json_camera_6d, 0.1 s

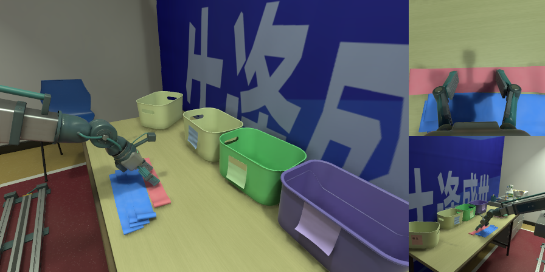R -183 137 697, 46 64 62, 48 41 -77, 70. Camera 465, 2 -89 -46
{"arm": {"position": [-0.183, 0.137, 0.697], "rotation": [0.747, -0.654, 0.121, 0.483, 0.409, -0.775], "gripper": 0.070}}

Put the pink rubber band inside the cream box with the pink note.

{"arm": {"position": [-0.183, 0.142, 0.700], "rotation": [0.748, -0.653, 0.122, 0.483, 0.408, -0.775], "gripper": 0.030}}
